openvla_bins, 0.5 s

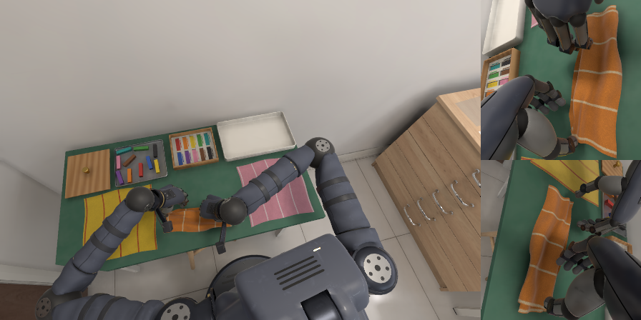R -77 193 872, 23 30 93, -95 -15 28, 51, tips 15 14 124, 21 80 126, 4 79 125, -13 80 121, -28 84 110. L -236 176 889, -24 54 80, -70 47 -53, 49, tips 15 -15 124, 21 -79 125, 4 -79 125, -13 -80 121, -27 -82 109. Base. Camera 924, 3 -47 -88

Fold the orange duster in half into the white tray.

112 146 127 149 99 82 135 128 128 128 128 128 128 128 128 128 128 128 128 129 126 128 142 127 136 134 153 167 134 128 128 128 128 128 128 128 128 128 128 128 128 128 128 128 128 128 128
